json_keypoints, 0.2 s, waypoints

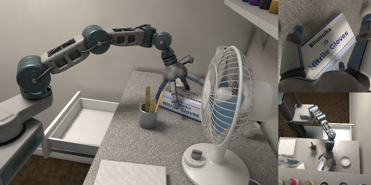R 414 -631 356, -13 -45 -88, -96 28 0, 160, tips 0 -93 158, 124 0 138, 0 93 158, -124 0 138. Camera -472 -535 844, 87 10 -49, 15 -99 7
{"arm": {"points": [429.5, -577.3, 461.9, 500.4, -656.4, 355.8, 327.1, -606.3, 356.0], "thumb": [0.0, -93.3, 157.5], "index": [123.9, 0.0, 137.8], "middle": [0.0, 93.2, 157.6], "ring": [-123.9, 0.0, 137.8]}}

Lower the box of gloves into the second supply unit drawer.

{"arm": {"points": [429.9, -576.8, 462.3, 500.9, -655.9, 356.3, 327.6, -605.8, 356.3], "thumb": [0.0, -90.3, 157.6], "index": [123.7, 0.0, 138.5], "middle": [0.0, 90.1, 157.6], "ring": [-123.7, 0.0, 138.5]}}
